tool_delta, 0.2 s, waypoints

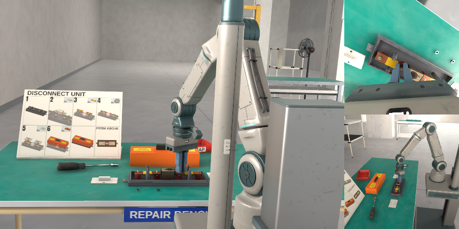R 47 439 1303, 0 100 0, -78 0 -62, 9. Base. Camera 1339, 1 18 98, 100 -4 0

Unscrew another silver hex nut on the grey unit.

R500497500500500449491 B500500500
